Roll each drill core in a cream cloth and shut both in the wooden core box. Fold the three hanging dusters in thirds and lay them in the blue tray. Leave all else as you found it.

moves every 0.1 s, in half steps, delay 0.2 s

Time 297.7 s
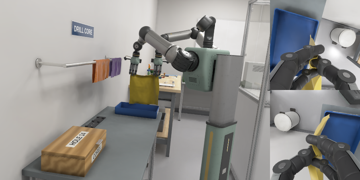C510 R549553744500599514498514401000t500496644i523494643m500509650r477496643e622461742 L498553745489598514504486599000t500503644i523506643m500489649r477505643e517474661

R498506472496520502500 L496508506498518502500
R497514478498516500500 L498512506498516504500
R499524488498510500500 L500522502498510502500
R500530494 L502532500
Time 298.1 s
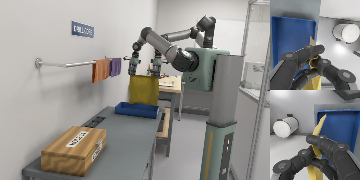C510 R548554738502599511482511402000t500496644i523494643m500509650r477496643e620460740 L497554748489598513519489598000t500503644i523506643m500489649r477505643e520475664

R500536496 L500538498
R500538498 L502536498
R502536498 L502536496
R504532498 L502534496
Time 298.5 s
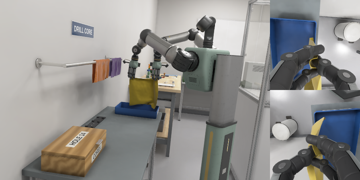C510 R548562737502599510479510403000t500496644i523494643m500509650r477496643e617464741 L496562748489599513522490597000t500503644i523506643m500489649r477505643e519479665

R504520498 L502518498
R502506498 L504506498
hold
hold
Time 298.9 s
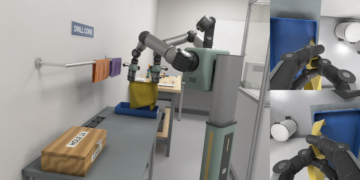C510 R548568737502599510479510403000t500496644i523494643m500509650r477496643e616468743 L496568748489599513522490597000t500503644i523506643m500489649r477505643e517482666

hold
hold
hold
hold
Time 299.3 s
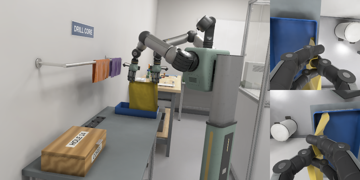C510 R548568737502599510479510403000t500496644i523494643m500509650r477496643e616468743 L496568748489599513522490597000t500503644i523506643m500489649r477505643e517482666

hold
hold
hold
hold
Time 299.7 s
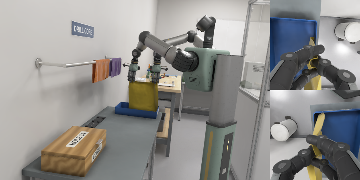C510 R548568737502599510479510403000t500496644i523494643m500509650r477496643e616468743 L496568748489599513522490597000t500503644i523506643m500489649r477505643e517482666

hold
hold
hold
hold
